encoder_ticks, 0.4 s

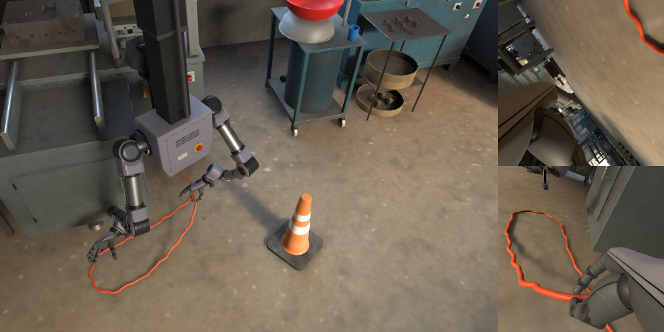R joints -47 8 91 -113 43 94, 64 -122 203, -20 18 -96, 68 73 0, 49, tips 20 44 121, 22 66 127, 5 149 106, -20 142 101, -44 120 88. L joints -30 16 92 126 100 -151, 33 486 257, -82 55 -15, -57 -80 19, 96, tips 15 12 123, 26 -105 124, 5 -106 125, -16 -106 122, -40 -102 103. Torso joints 23. Base. Camera -1129 689 2003, 48 -50 -72, -69 -72 4
1509,2142,3088,761,2534,3118,49,20,44,121,22,66,127,5,149,106,-20,142,101,-44,120,88,1708,2225,3094,3486,3184,325,96,15,12,123,26,-105,124,5,-106,125,-16,-106,122,-40,-102,103,23,0,0,2048

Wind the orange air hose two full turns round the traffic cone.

1467,2167,3185,742,2554,3188,34,21,49,119,21,59,125,5,149,106,-20,141,101,-44,120,88,1707,2225,3094,3486,3184,325,96,15,12,123,26,-105,124,5,-106,125,-16,-106,122,-40,-102,103,23,0,0,2048
